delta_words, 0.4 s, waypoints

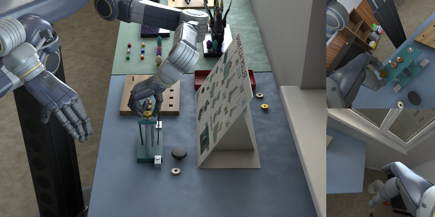R -239 714 991, 0 100 0, 90 0 -44, 96, tips 15 -12 123, 21 106 124, 4 106 125, -13 107 122, -28 104 102. L -72 915 1327, 0 100 0, 97 0 -23, 26, tips 16 -26 124, 24 -67 125, 6 -67 125, -10 -40 65, -21 -39 59. Base. Camera 1100, -2 56 83, 100 3 0

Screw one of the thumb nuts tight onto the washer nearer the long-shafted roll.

R right 1 up 1 away 1 L right 1 away 2 ccw 50 open 1t500500500i500501500m500500500r499500501l501500500 B500500500
